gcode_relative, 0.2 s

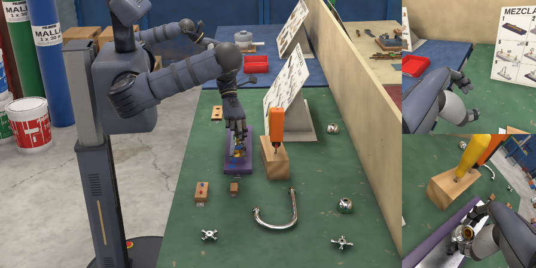R 428 -59 65, 0 0 -100, 20 -98 0, 38, tips 15 20 124, 24 72 125, 6 73 125, -10 43 56, -22 42 50. L 403 458 173, 24 -43 -87, -88 -48 0, 38, tips 15 -21 124, 23 -74 125, 6 -73 126, -10 -41 66, -21 -39 60. Base. Camera 281 -1641 838, 1 90 -43, 100 -3 -6

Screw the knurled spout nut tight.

T1 G91 G1 X0.1 Y-0.2 Z-0.3 A0.0 B-0.1 C0.8 S51.5
T1 M100 (thumb) -0.2 -5.8 0.0
T1 M100 (index) 0.1 4.3 -0.1
T1 M100 (middle) 0.0 5.4 -0.4
T1 M100 (ring) 1.2 -3.2 3.1
T1 M100 (little) 0.6 -2.0 5.2
